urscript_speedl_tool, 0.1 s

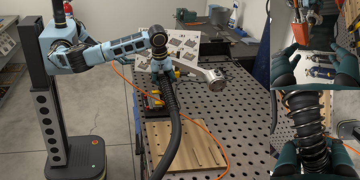R 115 510 866, 17 98 11, -98 16 7, 0, tips 18 -9 125, 19 2 125, -19 7 126, -19 -4 124. L -38 513 1204, 81 -19 -56, 19 98 -6, 81, tips 19 48 131, 19 -48 131, -19 -49 131, -19 48 131. Base. Camera 777, -1 53 85, 100 1 0

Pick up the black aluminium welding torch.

speedl(in_tool([0.000, 0.000, 0.000, 0.00, 0.00, 0.00]), a=5) # right
rq_move(255) # right
set_thumb([0.000, 0.000, 0.000]) # right
set_index([0.000, 0.000, 0.000]) # right
set_middle([0.000, 0.000, 0.000]) # right
set_ring([0.000, 0.000, 0.000]) # right
speedl(in_tool([0.053, -0.163, 0.053, -0.42, -0.15, 0.19]), a=5) # left
rq_move(70) # left
set_thumb([0.000, 0.000, 0.000]) # left
set_index([0.000, 0.000, 0.000]) # left
set_middle([0.000, 0.000, 0.000]) # left
set_ring([0.000, 0.000, 0.000]) # left
set_base([0.000, 0.000, 0.00])
